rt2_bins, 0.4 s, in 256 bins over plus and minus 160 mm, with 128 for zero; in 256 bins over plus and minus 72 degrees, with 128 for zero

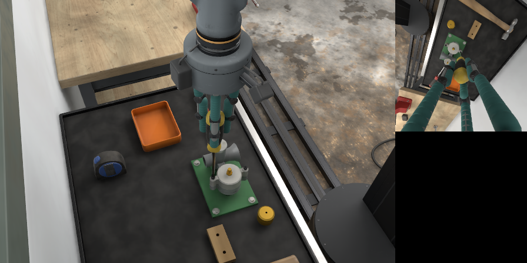R 688 30 1206, 2 1 -100, 37 93 2, 31. Base. Camera 850 456 1775, -18 -60 -78, -95 32 -2

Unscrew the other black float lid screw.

0 129 127 128 128 127 218 253 128 128 128
